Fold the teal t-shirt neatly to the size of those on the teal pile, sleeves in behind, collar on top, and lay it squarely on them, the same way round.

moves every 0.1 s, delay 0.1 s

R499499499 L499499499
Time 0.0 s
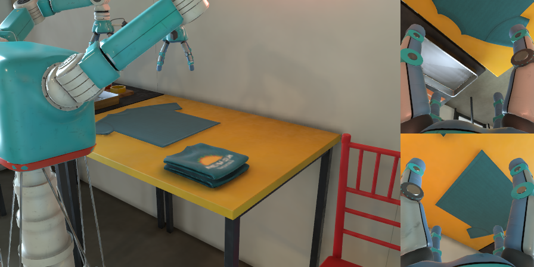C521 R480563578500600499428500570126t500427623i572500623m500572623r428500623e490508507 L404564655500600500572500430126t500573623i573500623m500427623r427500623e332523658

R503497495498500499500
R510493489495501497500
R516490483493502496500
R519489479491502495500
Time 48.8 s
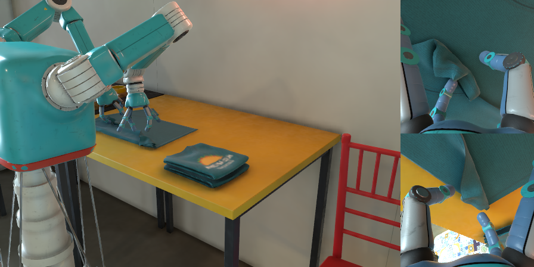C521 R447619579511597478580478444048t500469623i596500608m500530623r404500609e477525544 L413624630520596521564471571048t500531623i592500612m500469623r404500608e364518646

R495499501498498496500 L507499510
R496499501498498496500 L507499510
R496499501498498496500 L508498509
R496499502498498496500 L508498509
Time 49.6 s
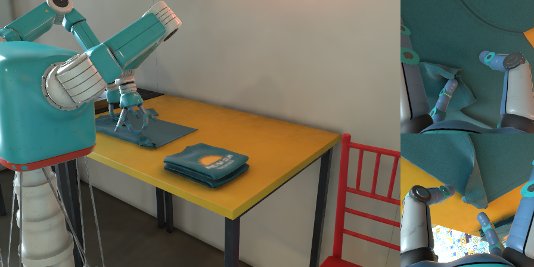C521 R444619581524594474580466450048t500469623i596500608m500530623r404500609e469525551 L421625638520596521564471571048t500531623i592500612m500469623r404500608e365520647

R497499501498499497500 L506494508
R497498501498499497500 L505491507
R497499501499499498500 L504490507
R498499500500499498500 L504490506
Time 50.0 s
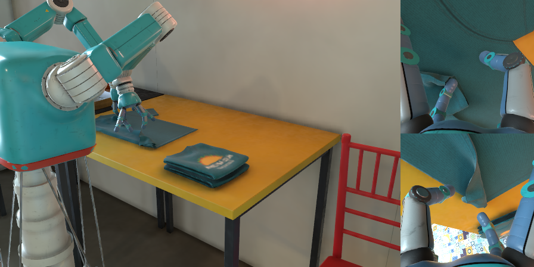C521 R443619581528592472579461452048t500469623i596500608m500530623r404500609e467526553 L423623641520596521564471571048t500531623i592500612m500469623r404500608e364520647

R498499499500499499500 L502493503
hold
hold
L500499500
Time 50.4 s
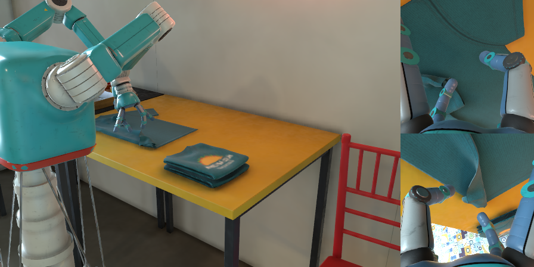C521 R443619581529591472579460453048t500469623i596500608m500530623r404500609e466526553 L425621643520596521564471571048t500531623i592500612m500469623r404500608e364519647

R500499500
R501502500 L500499501
R502505500 L501499503499499501500
R502507499 L502499504
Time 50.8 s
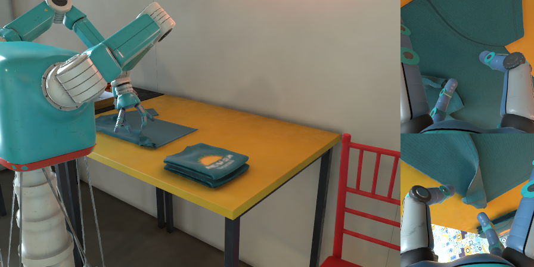C521 R443620581529591472579460453048t500469623i596500608m500530623r404500609e466527554 L425621644520596521564471571048t500531623i592500612m500469623r404500608e364519647

R502508500 L502499504499499501500
R502507500 L502498505498498501500
R503506499 L502498505498498501500
R506504498 L503498506499498501500
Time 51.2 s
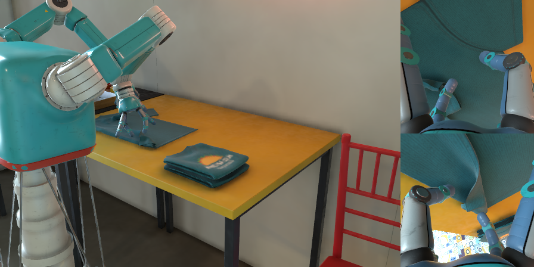C521 R444623581529591472579460453048t500469623i596500608m500530623r404500609e466529554 L426621646518596519563474573048t500531623i592500612m500469623r404500608e364521648

R510501497 L503499506499498501500
R512499497 L503499507498498501500
R512499497 L503499507498498501500
R512499497 L503498508498498501500
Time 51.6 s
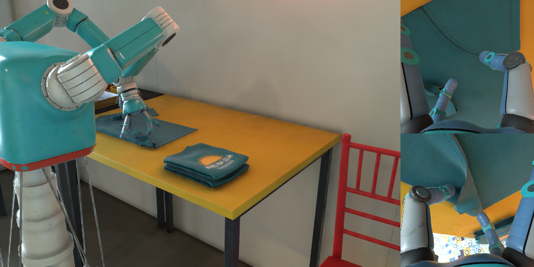C521 R449625580529591472579460453048t500469623i596500608m500530623r404500609e470529552 L428621649516597517561477576048t500531623i592500612m500469623r404500608e364523649

R512499497 L504499507498498501500
R511498497 L503499508498498502500
R511498497 L503499508498498502500
R512499496 L504498508497498501500
